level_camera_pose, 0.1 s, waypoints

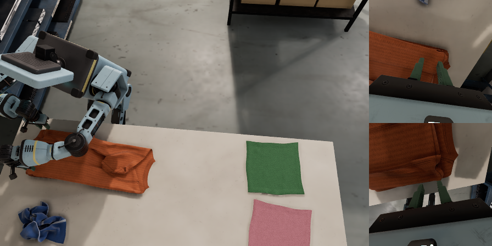R -824 1445 726, 0 100 1, -99 -1 11, 33. L -850 1445 486, -1 100 1, -99 -1 12, 33. Base. Camera 2418, -2 89 46, 100 3 0
R294861431500600501401499511033 L287861371499600501401499512033 B500500500

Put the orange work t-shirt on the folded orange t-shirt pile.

R294861431500600501401500511033 L287861371499600501401499511033 B498506500
